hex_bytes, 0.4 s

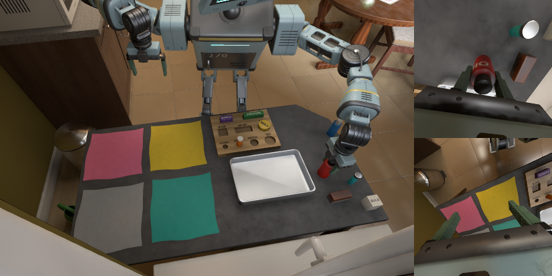R -235 613 762, 0 100 0, 100 0 -4, 110. L 479 847 467, -1 100 0, 15 0 -99, 47. Base. Camera 925, -1 81 58, 100 1 0

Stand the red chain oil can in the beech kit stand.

8008008008008008000007D67DC578800800800984800800800
